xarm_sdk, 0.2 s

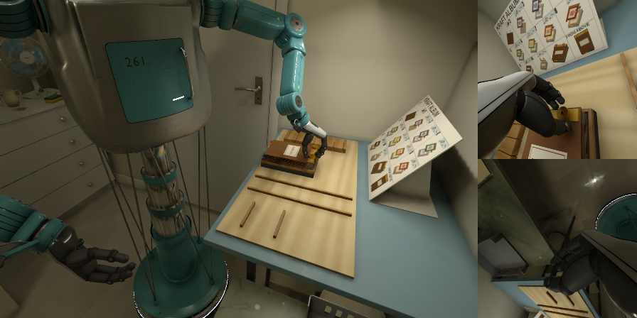R 369 -242 116, 70 72 -2, -4 1 -100, 24, tips 15 27 124, 21 67 125, 5 66 125. L 352 449 91, 0 0 -100, -51 -86 0, 30, tips 14 -24 125, 24 -70 126, 7 -69 125. Base. Camera 741 -268 540, -64 57 -52, 67 74 -1
right.set_servo_cartesian([369.3, -242.3, 115.8, -91.1, 2.3, -44.2])
right.set_gripper_position(214)
right.move_thumb(14.7, 27.3, 124.5)
right.move_index(21.5, 66.6, 125.1)
right.move_middle(4.6, 66.2, 125.3)
left.set_servo_cartesian([352.2, 448.6, 90.7, -179.8, 0.1, -30.9])
left.set_gripper_position(267)
left.move_thumb(14.4, -24.0, 124.8)
left.move_index(24.2, -69.6, 125.7)
left.move_middle(6.8, -68.9, 125.4)
base.move(0.0, 0.0, 0.0)

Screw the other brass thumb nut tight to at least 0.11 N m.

right.set_gripper_position(218)
right.move_thumb(14.7, 27.4, 124.5)
right.move_index(21.3, 67.0, 125.2)
right.move_middle(4.6, 65.6, 125.3)
left.set_gripper_position(168)
left.move_thumb(15.4, -31.0, 124.8)
left.move_index(24.2, -63.6, 125.7)
left.move_middle(6.8, -63.9, 125.4)
